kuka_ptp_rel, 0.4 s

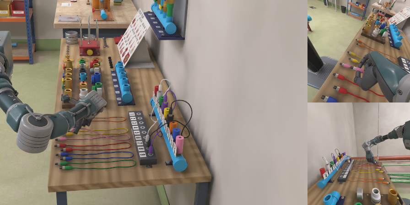R joints 64 59 -80 116 109 -65 -34, 351 -91 53, -34 -1 -94, 3 100 -2, 2, tips 18 34 107, 18 57 109, 7 45 62, -10 42 55, -22 42 50. Torso joints 646. Base. Camera 369 -1564 915, 18 88 -44, 98 -18 5

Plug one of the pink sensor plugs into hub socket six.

PTP_REL {A1 7.48, A2 0.72, A3 1.75, A4 4.88, A5 -9.52, A6 3.01, A7 5.17}
GRIP(0.0)
SET_thumb({thumb_x -0.5, thumb_y -1.5, thumb_z 1.0})
SET_index({index_x -0.6, index_y 1.5, index_z 1.0})
SET_middle({middle_x 0.0, middle_y 0.9, middle_z 0.4})
SET_ring({ring_x 0.3, ring_y 1.2, ring_z 0.4})
